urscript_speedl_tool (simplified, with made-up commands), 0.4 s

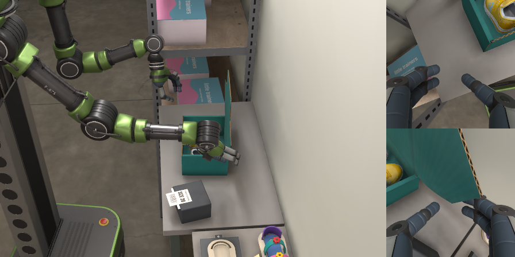R 126 1269 1298, 60 77 24, 75 -43 -50, 34, tips 0 -26 146, 12 25 147, -12 25 147. L -80 1284 1708, 45 89 11, -43 32 -84, 34, tips 0 26 145, 12 -25 147, -12 -25 147. Base. Camera 1438, 0 65 76, 100 0 0

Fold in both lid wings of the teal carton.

right: speedl(in_tool([0.003, -0.001, 0.001, 0.00, 0.00, 0.00]), a=5)
right: rq_move(186)
right: set_thumb([0.000, 0.000, 0.000])
right: set_index([0.000, 0.000, 0.000])
right: set_middle([0.000, 0.000, 0.000])
left: speedl(in_tool([0.158, -0.128, 0.091, -0.11, 0.44, 0.54]), a=5)
left: rq_move(186)
left: set_thumb([0.000, 0.000, 0.000])
left: set_index([0.000, 0.000, 0.000])
left: set_middle([0.000, 0.000, 0.000])
set_base([0.000, 0.000, 0.000])
